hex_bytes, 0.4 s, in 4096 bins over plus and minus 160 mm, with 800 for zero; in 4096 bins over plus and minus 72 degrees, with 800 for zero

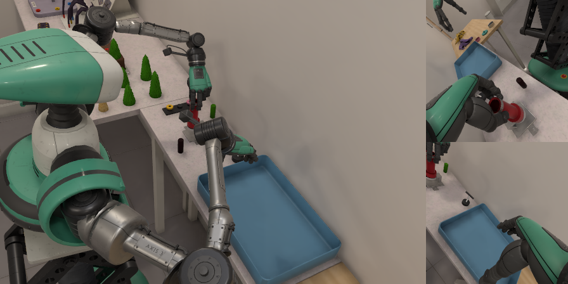R 98 792 789, 0 100 0, 68 0 73, 96, tips 15 -12 123, 21 106 124, 4 106 125, -13 107 122, -28 104 102. L -6 906 1211, -1 100 -1, -22 0 98, 24, tips 21 -26 124, 24 -65 125, 5 -66 125, -10 -43 56, -22 -42 51. Base. Camera 1057, 5 67 74, 100 -7 0

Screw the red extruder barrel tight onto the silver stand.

8008008008008008000008008008008008008008008008008008008008008008008047FA8007FC80179C9D67EF86F80480478F80480479A80380281081E800800800800800800
